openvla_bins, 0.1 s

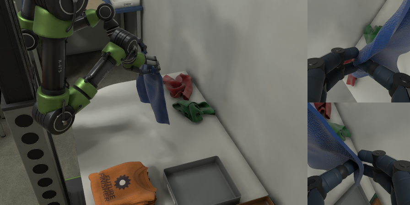R 4 -133 1353, 70 20 69, 69 -46 -56, 0, tips 0 -8 142, 12 7 144, -12 8 144. L -50 -218 1482, 80 43 41, -44 90 -9, 0, tips 0 6 142, 12 -8 145, -12 -7 144. Base. Camera 1152, 0 -76 -65

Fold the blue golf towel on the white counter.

129 124 127 127 132 125 0 128 128 128 128 128 128 128 128 128 129 133 131 116 129 122 0 128 128 128 128 128 128 128 128 128 128 128 128
